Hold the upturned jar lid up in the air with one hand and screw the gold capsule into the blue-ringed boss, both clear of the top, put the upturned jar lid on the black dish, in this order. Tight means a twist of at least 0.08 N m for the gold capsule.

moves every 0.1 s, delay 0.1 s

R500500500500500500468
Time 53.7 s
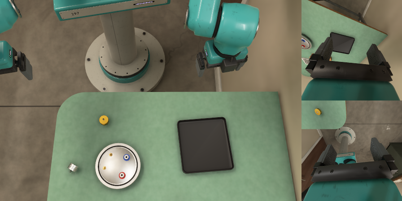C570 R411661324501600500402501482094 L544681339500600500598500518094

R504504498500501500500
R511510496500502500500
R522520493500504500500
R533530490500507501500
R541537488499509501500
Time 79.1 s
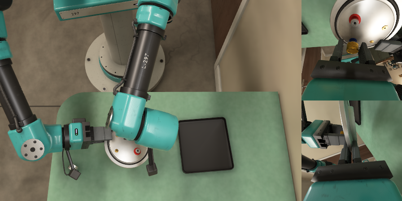C570 R470700297595528514472596496008 L487701300472593524404472495043

L499499500502491500500
L499499501505480500500
L499500500508468500500
L498499500510456501500
L499499499511450500500
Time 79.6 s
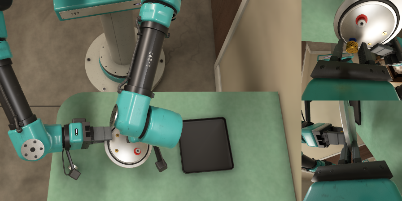C570 R470700297595528514472596496008 L487701300465591520410473465043

L500499499513446499500
L500500499513448499500
L500500499513449498500
L500500499514450498500
L500500499514453498500
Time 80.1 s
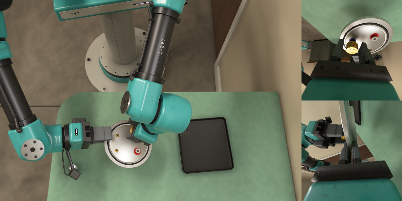C570 R470700297595528514472596496008 L486701300456590501481491402043

L501500499514455498500
L501501499514456499500
L501500500514457499500
L500500500515456499500
L500500500516455499500
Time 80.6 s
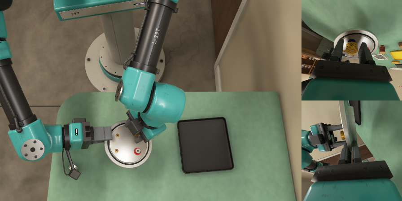C570 R470700297595528514472596496008 L487701299463592489561516423043

L501501500516456500500
L500501500516456501500
L500501500517455501500
L500500500518453502500
L500500501517452503500
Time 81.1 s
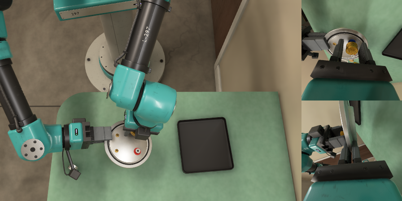C570 R470700297595528514472596496008 L487701299471595490596528493043

L500500501517452503500
L500500500517451503500
L500501500516451503500
L500500500515451502500
L500500500515451502500
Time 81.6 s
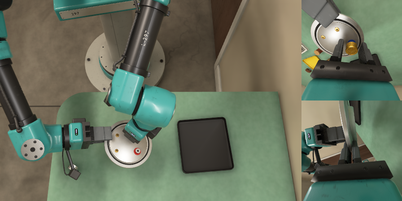C570 R470700297595528514472596496008 L487701299472596496550518585043

L500500500515449502500
L500500500514450502500
L500499500514450502500
L500499500514451502500
L500500500514451502500
